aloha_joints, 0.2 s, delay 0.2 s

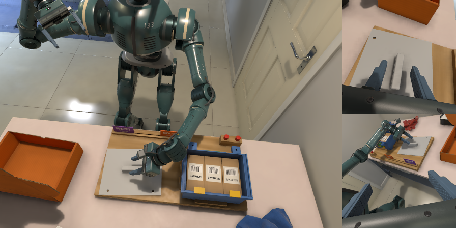R joints 37 65 30 141 -58 91 35, 267 -216 367, 49 68 -54, 67 -69 -26, 110. L joints 64 22 -46 54 -89 78 -64, 628 97 90, 10 -71 -69, -99 -14 -1, 46. Torso joints 337. Base. Camera 906 240 868, -57 -4 -82, -14 99 5
[1.119, 0.375, -0.810, 0.939, -1.546, 1.355, -1.115, 0.42, 0.648, 1.135, 0.529, 2.464, -1.018, 1.596, 0.603, 1.00, 0.337, 0.000, 0.000, 0.000]

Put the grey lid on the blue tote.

[1.087, 0.353, -0.821, 0.916, -1.558, 1.309, -1.137, 0.42, 0.648, 1.135, 0.529, 2.464, -1.018, 1.597, 0.603, 1.00, 0.337, 0.000, 0.000, 0.000]
